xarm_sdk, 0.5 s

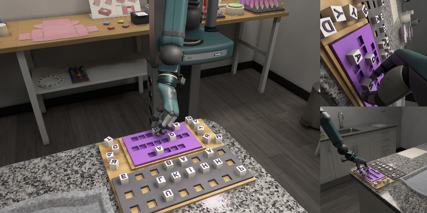R 490 -281 39, 1 -53 -85, 100 8 -3, 14, tips 15 27 124, 15 67 125, 6 44 71. Base. Camera 1143 -484 561, -80 26 -54, 31 95 0
arm.set_servo_cartesian([490.2, -280.7, 39.4, -177.8, 31.9, 95.7])
arm.set_gripper_position(124)
arm.move_thumb(14.7, 26.6, 124.0)
arm.move_index(15.5, 67.4, 125.3)
arm.move_middle(6.1, 43.8, 71.5)
base.move(0.0, 0.0, 0.0)

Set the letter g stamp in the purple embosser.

arm.set_servo_cartesian([493.5, -291.2, 58.5, -176.4, 30.8, 95.5])
arm.move_thumb(14.8, 26.5, 124.0)
arm.move_index(14.6, 67.3, 125.3)
arm.move_middle(6.1, 43.8, 73.5)
